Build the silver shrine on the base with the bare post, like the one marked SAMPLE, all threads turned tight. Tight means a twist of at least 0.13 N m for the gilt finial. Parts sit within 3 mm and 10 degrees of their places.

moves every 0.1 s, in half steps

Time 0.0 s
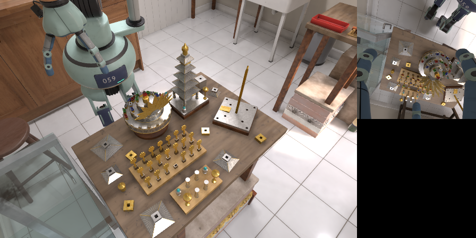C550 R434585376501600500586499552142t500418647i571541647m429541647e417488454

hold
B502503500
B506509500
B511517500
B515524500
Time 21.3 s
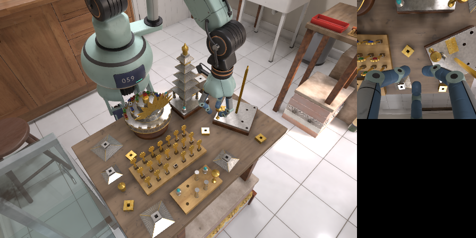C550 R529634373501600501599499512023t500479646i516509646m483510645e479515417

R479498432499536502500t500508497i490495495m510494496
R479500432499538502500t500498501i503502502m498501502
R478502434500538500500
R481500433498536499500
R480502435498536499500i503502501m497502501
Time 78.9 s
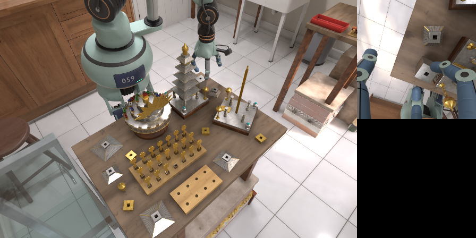C550 R526646442503600502417504444087t500418647i531518646m469518647e485506443

R500518500t500496499
R500532500500502500500t500496499
R500536500
R500532500
R500518500t500501500
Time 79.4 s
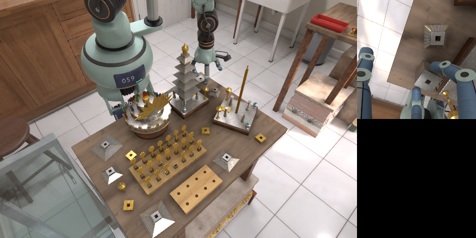C550 R526653442503600502417504445090t500412645i531518646m469518647e490511442

Rt500501500
R500500500
hold
Rt500499500i494496500m507496500
hold
Ri494496500m507496500
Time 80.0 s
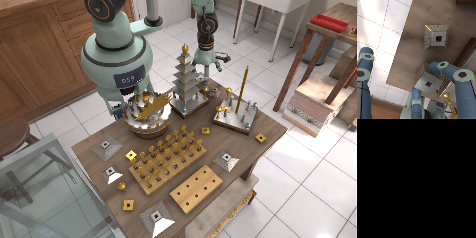C550 R526654442503600502417504445084t500412645i527516647m473515647e491512442

Rt500501500i496498500
Ri494497500m505498500
Ri492497500m507497499
Ri491497499m509497498
Ri490498497m511497496
Rt500499500i490499497
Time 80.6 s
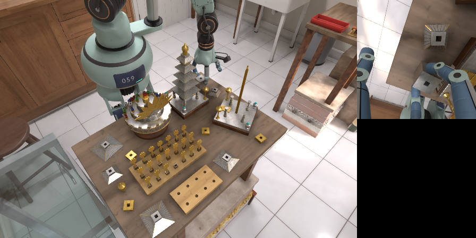C550 R526654442503600502417504445079t500414645i524513648m475513648e491512442

Ri491501497m512500496
hold
hold
R501482498
R503458497500498500500
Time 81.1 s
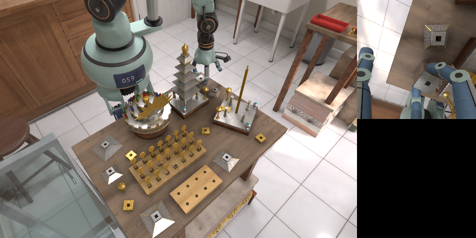C550 R526654442503600502417503445080t500412645i525514648m476513647e490511442

R508436486500494500500
R516424471500490500500
R523416459500486500500
R529416452499484502500
R530416448499482502500
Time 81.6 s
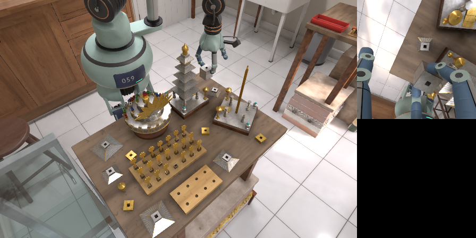C550 R531632434503600502423504437080t500412645i526515648m476513647e477502443

R530416448499482502500
R531418446499482502500
R533418445500482500500
R533420445500482500500
R535422445498480501500
